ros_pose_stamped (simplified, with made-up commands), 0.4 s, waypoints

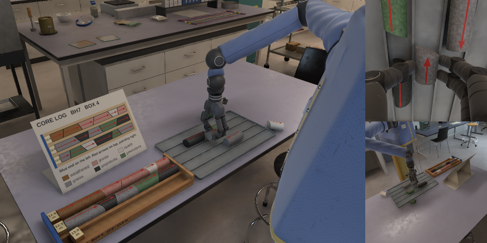R 583 -500 64, 1 -1 -100, -94 35 -1, 36, tips 0 -29 176, 15 29 178, -15 29 178. Base. Camera 101 650 857, 42 -75 -51, -87 -49 0
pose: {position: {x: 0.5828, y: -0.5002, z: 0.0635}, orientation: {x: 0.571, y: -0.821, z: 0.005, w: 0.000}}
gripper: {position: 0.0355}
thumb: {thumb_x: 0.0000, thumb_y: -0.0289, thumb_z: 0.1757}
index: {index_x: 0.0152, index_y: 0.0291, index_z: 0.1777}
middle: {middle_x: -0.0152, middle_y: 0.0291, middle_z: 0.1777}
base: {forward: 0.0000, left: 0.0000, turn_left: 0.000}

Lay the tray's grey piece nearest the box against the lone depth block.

pose: {position: {x: 0.5942, y: -0.4399, z: 0.1131}, orientation: {x: 0.572, y: -0.821, z: 0.005, w: 0.002}}
gripper: {position: 0.0210}
thumb: {thumb_x: 0.0000, thumb_y: -0.0003, thumb_z: 0.1637}
index: {index_x: 0.0152, index_y: 0.0052, index_z: 0.1697}
middle: {middle_x: -0.0152, middle_y: 0.0061, middle_z: 0.1698}
base: {forward: 0.0001, left: 0.0000, turn_left: 0.001}
